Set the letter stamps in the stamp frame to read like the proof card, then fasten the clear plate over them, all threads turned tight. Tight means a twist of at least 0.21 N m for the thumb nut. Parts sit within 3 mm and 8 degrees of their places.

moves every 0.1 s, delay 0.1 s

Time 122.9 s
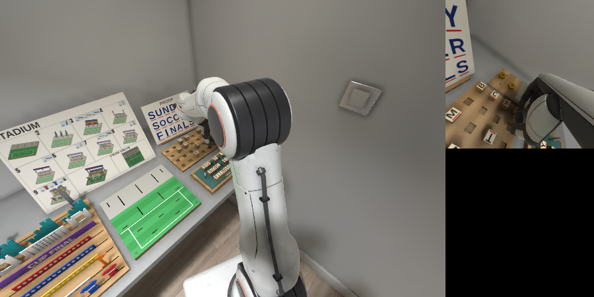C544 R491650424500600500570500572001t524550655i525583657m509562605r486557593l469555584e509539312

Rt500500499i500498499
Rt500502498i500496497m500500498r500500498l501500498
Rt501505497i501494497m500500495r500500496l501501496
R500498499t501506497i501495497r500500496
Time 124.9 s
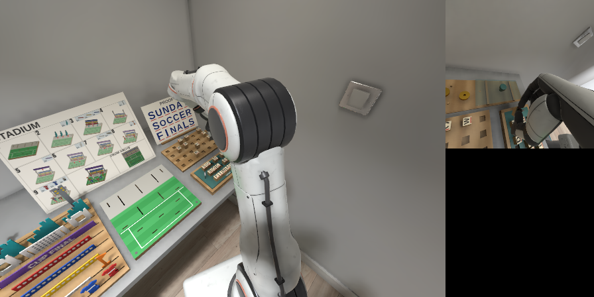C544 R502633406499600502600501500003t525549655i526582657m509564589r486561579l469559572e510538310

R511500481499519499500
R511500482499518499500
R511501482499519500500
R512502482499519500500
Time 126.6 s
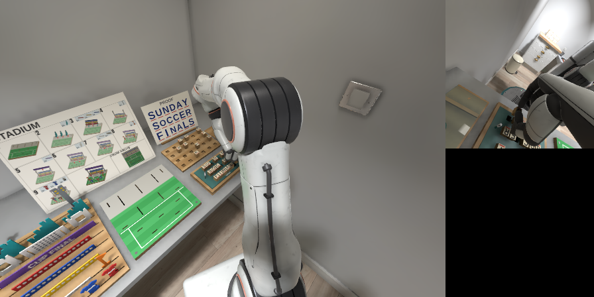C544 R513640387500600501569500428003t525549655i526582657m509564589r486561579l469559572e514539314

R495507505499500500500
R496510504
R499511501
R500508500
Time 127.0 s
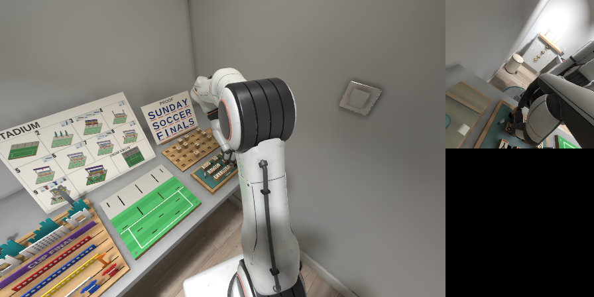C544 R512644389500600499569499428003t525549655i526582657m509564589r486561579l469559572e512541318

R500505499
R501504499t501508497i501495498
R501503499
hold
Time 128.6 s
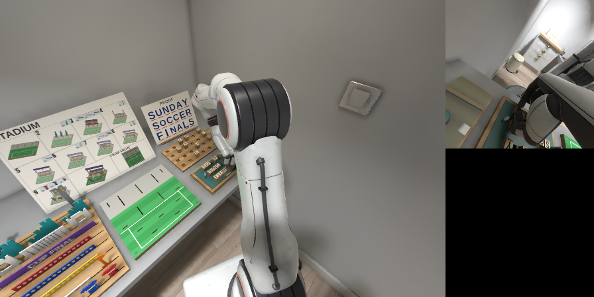C544 R512649388500600500569500428003t525549655i526584657m509564589r486561579l469559572e512542319

R500498499
R500489499
R500479500500499500500m500499502r500499502l500499502
R496479501501493500500t500501500m500499508l501497504
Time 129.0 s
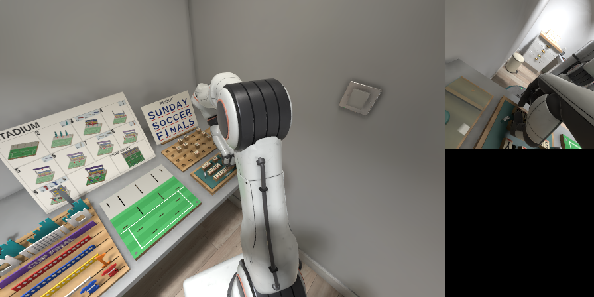C544 R511646388500600500569500428007t525547655i525586657m509564589r486561579l469559573e512541317

R490486503500486500500t500501500m500499508r500497508l501497507
R484491505500482500500m500500509r500498505l501499505
R480494507500481500500m500499507r500496506l500500503
R477496507500481500500i500499499m500498506r500498505l500500502
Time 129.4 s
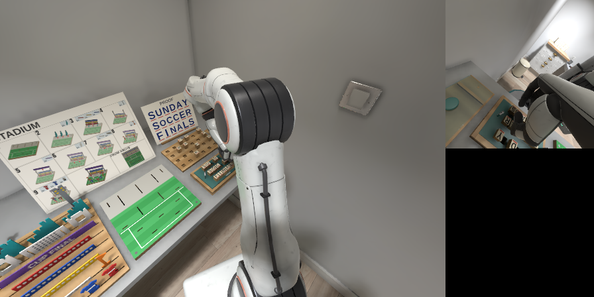C544 R506640390500600500583500444005t525548655i525586657m509563600r486558587l469556579e510539314

R475496508500482500500m500499504l500500502
R474497509501482500500r500500503l501500502
R474498509501482500500r500501502l501500502
R473498509501481500500r500501502l501500503
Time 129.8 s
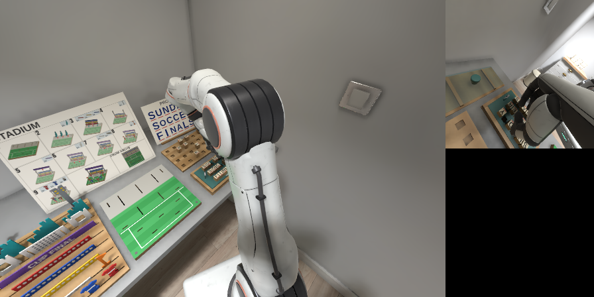C544 R495639394500600500595500469004t525548655i525586656m509561605r486556592l469556582e506540313

R472498509500481501500
R472499509500482501500
R473499510501482501500
R472499510501481501500
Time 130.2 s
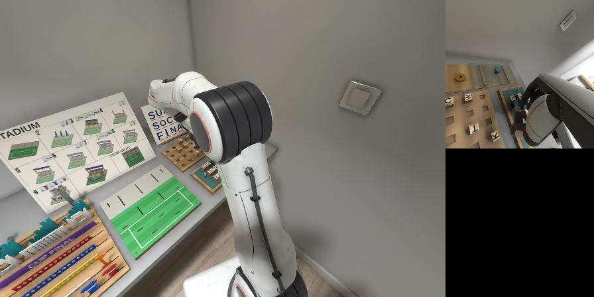C544 R483639399501600499600499497004t525548655i525586656m509561605r486557593l470556584e501541312

R472499509501481501500
R473500509501482501500
R473500509501482501500
R473501509500482501500
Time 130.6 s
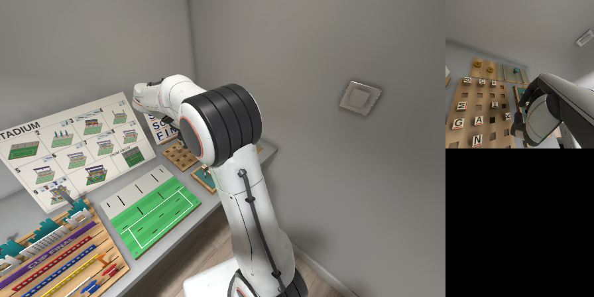C544 R472639402501600500598499522004t525548655i525586656m509561605r486557593l470556584e499541312

R474501509500482501500
R475502509501481501500
R477503508501481501500
R480505506501482501500
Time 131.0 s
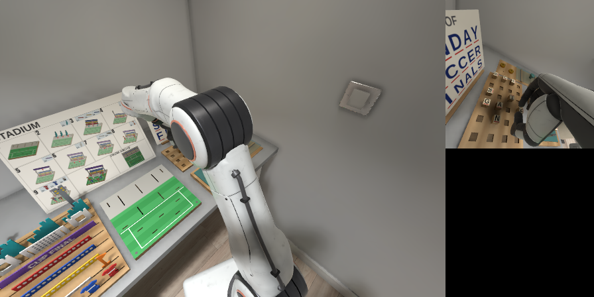C544 R458640407501600500586499551004t525548655i525586656m509561605r486557593l470556584e495542311

R483506505501482501500
R490507503500486501500
R497507502500491502500
hold
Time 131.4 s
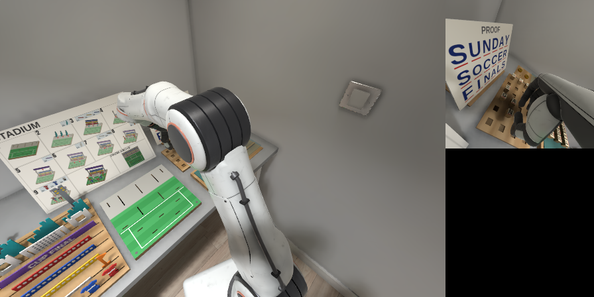C544 R452643409501600499572500570004t525548655i525586656m509561605r486557593l470556584e495542310

R501500499501499501500
R501499499
hold
hold
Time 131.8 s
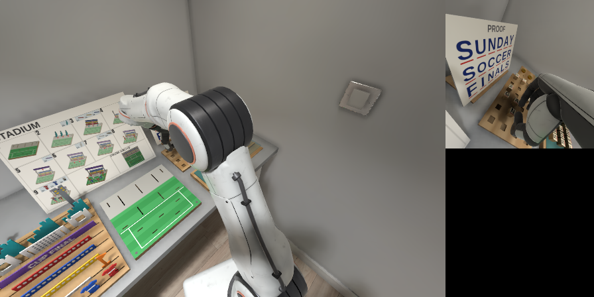C544 R451644409500600500570500572004t525548655i525586656m509561605r486557593l470556584e496542310

hold
R502498500
hold
hold
hold
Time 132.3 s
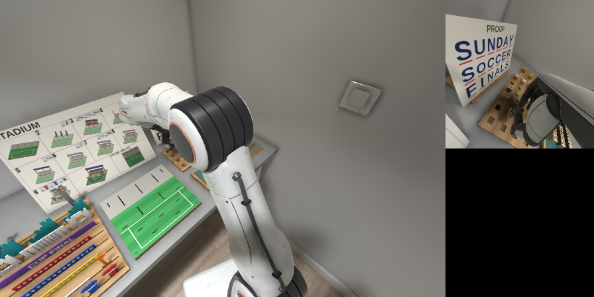C544 R452644410500600500570500571004t525548655i525586656m509561605r486557593l470556584e496541310

R499504501
R497510503
R497512502
R499510501
R500507500
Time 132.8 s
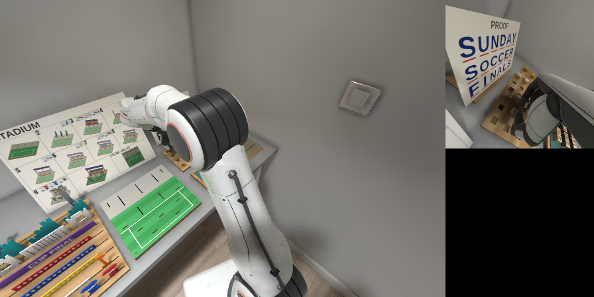C544 R451648411500600500570500571004t525548655i525586656m509561605r486557593l470556584e494543312

R501504499
R501501499
hold
hold
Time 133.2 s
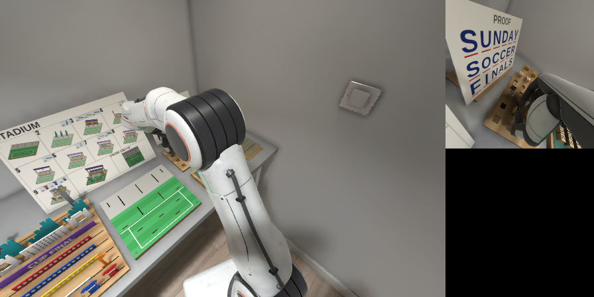C544 R450650411500600500570500571004t525548655i525586656m509561605r486557593l470556584e494543312

Rt499505500i500495500
hold
Rt500504500i500495500
Rt501501499i501498499
Rt501503497i501496497m500500498r500501498l500500498
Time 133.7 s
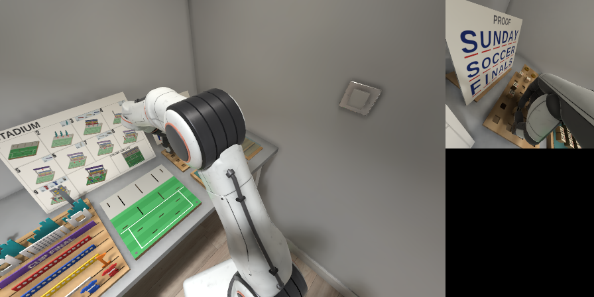C544 R450650411500600500570500571001t524550656i525583658m509561605r486557593l470556584e494544312

Rt501505496i501494496m500500495r500500496l501500496
Rt501506497r500500496
R501497499t501507497m500500495r500500496l501501496
R501491500500499500500m500500496r500500496l501501497
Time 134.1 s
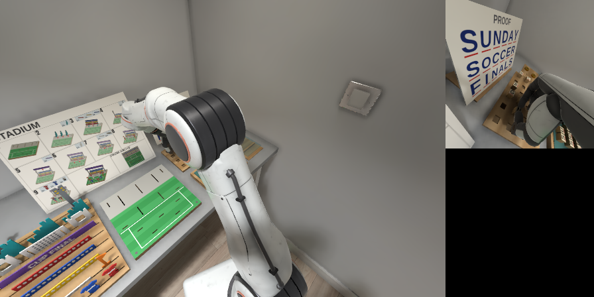C544 R450650411500600500570500571001t524549655i526583656m509562599r486557589l470556580e494543312

R501483500500498500500m500500496r500500496l500501497
R503477499500495501500m500500496r499501496l500501497
R507473496500489501500m500500496r499501496l500501497
R511475494500484500500m500500496r500501496l500501497
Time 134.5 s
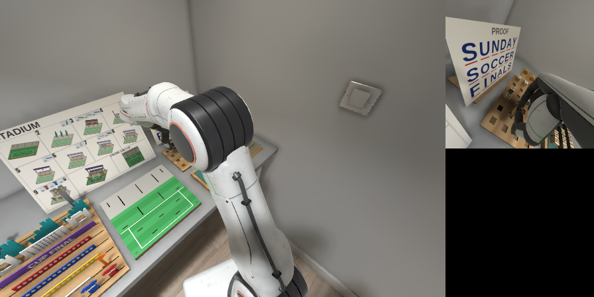C544 R452641410500600500563500577001t524549655i526583656m509562594r486558584l470558576e498540308

R513480493501482500500m500501496r500501497l500501497
R515487493500482500500
R516490492500483500500m500502498r499502498
R517492492500483501500
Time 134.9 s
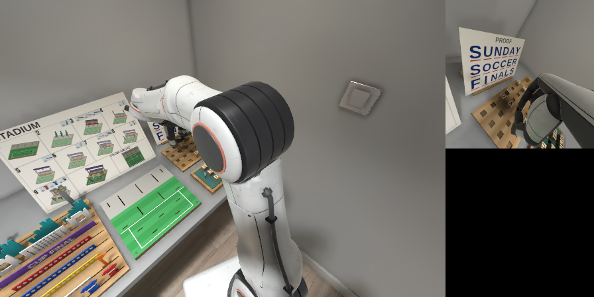C544 R457635407500600500540500592002t524549655i525583656m509563590r486559580l469559573e508534298

R518494491500482501500
R519496491500482500500r500502499
R519497491500483500500
R519498490500483500500
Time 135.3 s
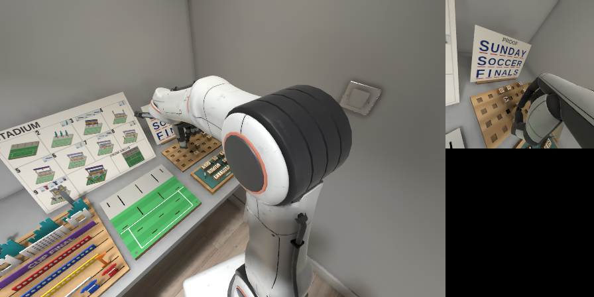C544 R464633404500600500517500599003t524549655i525583656m509564589r486560580l469559573e515532291

R519499490500483501500
R518499491500483501500
R518499491500483501500
R518500491500483500500
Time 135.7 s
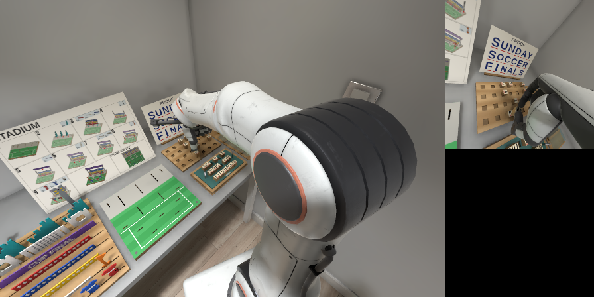C544 R473633400500600500487500599003t524549655i525583656m509564589r486561579l469559573e523530280

R517501491500484500500
R516501492499485500500
R516501493499485500500
R515502493500484500500
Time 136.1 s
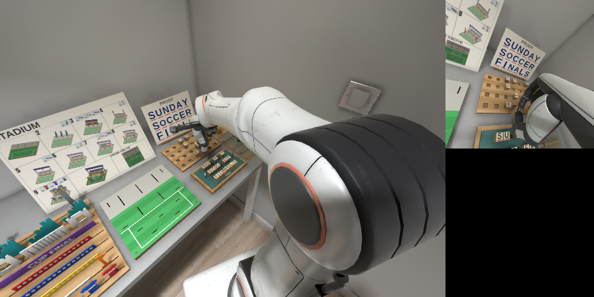C544 R480634397500600500464500593003t524549655i525583656m509564589r486561579l469559573e525530276

R514503493500484501500
R514503493500484501500
R513505493499483500500
R511508494499483500500
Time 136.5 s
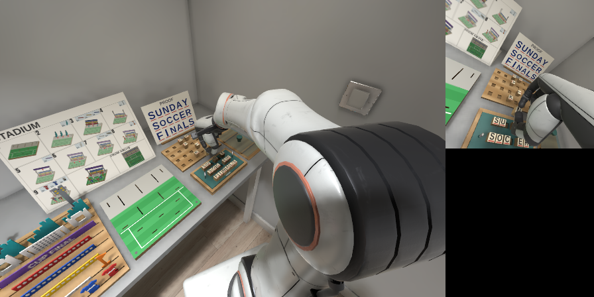C544 R485635394500600501445499584003t524549655i525583656m509564589r486561579l469559573e525530275

R507510496500486500500
R504510498500491500500
R502507499499495500500
hold
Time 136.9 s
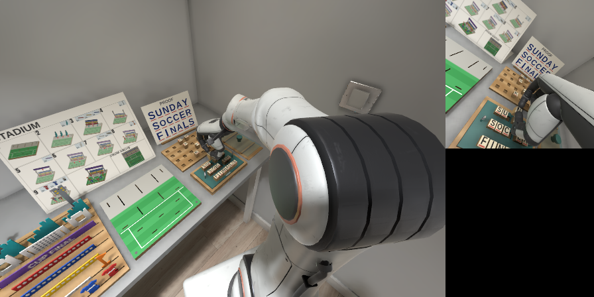C544 R487639393500600500431500572003t524549655i525583656m509564589r486561579l469559573e524530280

hold
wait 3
R500500500
R500501499
hold
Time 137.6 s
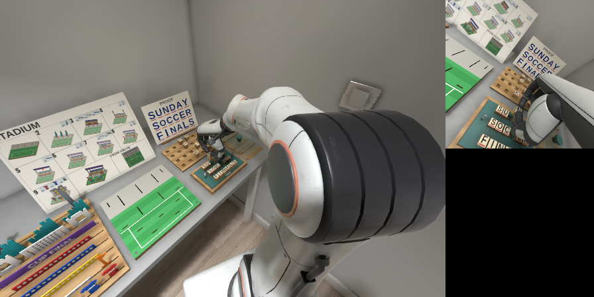C544 R487640393500600500431500572003t524549655i525583656m509564589r486561579l469559573e524530280

hold
R503503498
R505507495
R504510496
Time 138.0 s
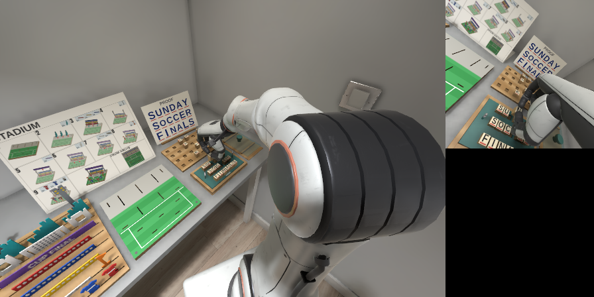C544 R488642392500600500431500572003t524549655i525583656m509564589r486561579l469559573e524530280

R502511498
R501509499
R501506499
R500504500
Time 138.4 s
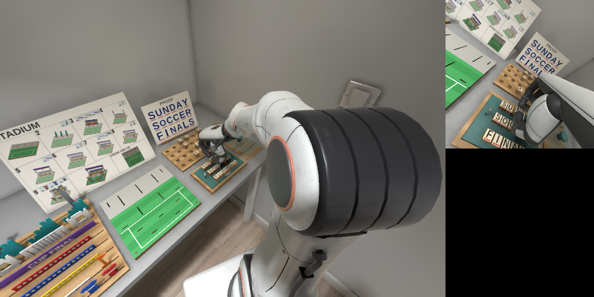C544 R489645391500600500431500572003t524549655i525583656m509564589r486561579l469559573e524530281

R500504500
hold
hold
hold
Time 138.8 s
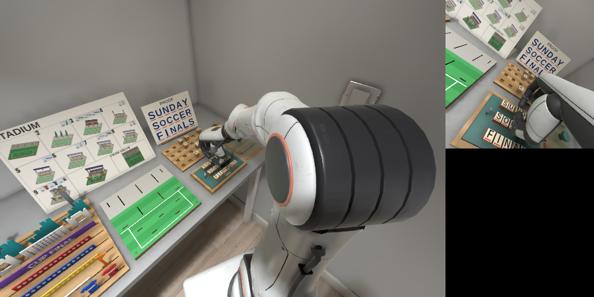C544 R489647391500600500431500572003t524549655i525583656m509564589r486561579l469559573e524530282

R500502500
R500505500
R500506499
R500503499t501505498i501496498
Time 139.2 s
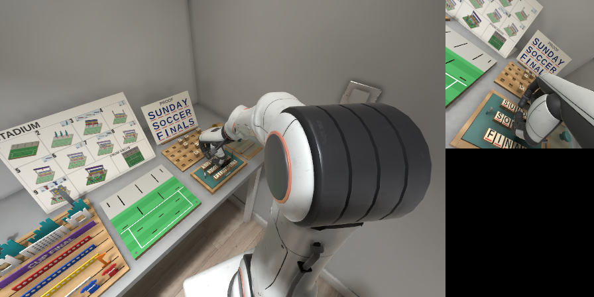C544 R489648391500600500431500572003t524549655i525583656m509564589r486561579l469559573e524530283

R500501500t500502499i500499499
Rt500499500i500501500
Rt500498500
R500498499i500502500
